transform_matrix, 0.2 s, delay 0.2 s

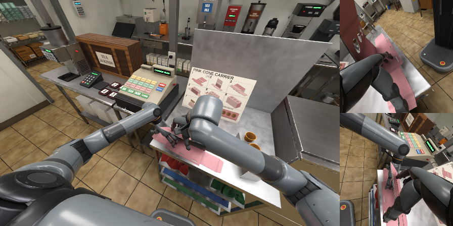R 409 57 1097, -16 -7 -98, 75 64 -17, 71, tips 17 -13 122, 29 106 124, 6 44 75, -13 40 66. L 498 177 891, 4 12 -99, 23 97 12, 96, tips 17 37 106, 32 -130 107, 6 -131 107, -20 -131 104. Base. Camera 127 23 1529, 67 20 -72, 28 -96 0
right matrix: -0.642 0.750 -0.159 0.409 0.765 0.640 -0.070 0.057 0.049 -0.166 -0.985 1.097; gripper: 0.071; thumb: 0.017 -0.013 0.122; index: 0.029 0.106 0.124; middle: 0.006 0.044 0.075; ring: -0.013 0.040 0.066
left matrix: -0.973 0.227 0.035 0.498 0.230 0.966 0.115 0.177 -0.008 0.120 -0.993 0.891; gripper: 0.096; thumb: 0.017 0.037 0.106; index: 0.032 -0.130 0.107; middle: 0.006 -0.131 0.107; ring: -0.020 -0.131 0.104
base: 0.000 0.000 0.000

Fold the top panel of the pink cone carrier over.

right matrix: -0.889 0.451 -0.086 0.403 0.458 0.881 -0.120 0.053 0.022 -0.146 -0.989 1.053; gripper: 0.070; thumb: 0.017 -0.012 0.122; index: 0.029 0.105 0.124
left matrix: -0.973 0.230 0.033 0.498 0.232 0.963 0.137 0.178 -0.001 0.141 -0.990 0.888; index: 0.031 -0.129 0.107; middle: 0.006 -0.127 0.110; ring: -0.021 -0.131 0.104
